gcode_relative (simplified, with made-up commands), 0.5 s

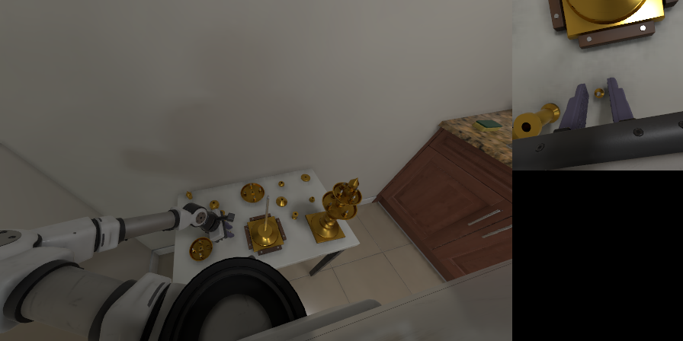R 556 16 31, 2 -43 -90, -100 -4 0, 27. Base. Head -14 48. Camera 246 -19 741, 65 -16 -74, -25 -97 0

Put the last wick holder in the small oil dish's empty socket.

G91 G1 X-0.8 Y-0.1 Z-6.3 A0.0 B0.0 C0.0 S0.0
